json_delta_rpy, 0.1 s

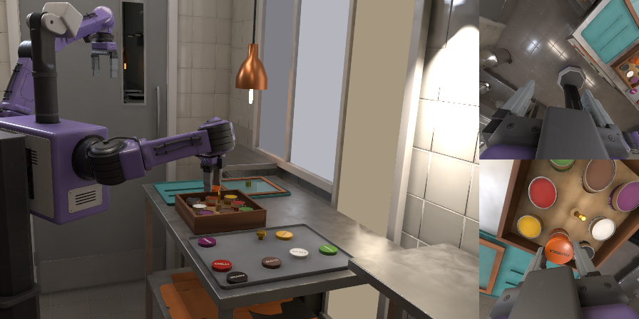R 569 -190 96, 0 0 -100, -99 -11 0, 54. L 499 309 472, 0 0 -100, 0 -100 0, 94. Base. Camera -670 -1158 561, 80 55 -22, 57 -82 4

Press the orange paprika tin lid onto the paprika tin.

{"right": {"grip": 0.47}}
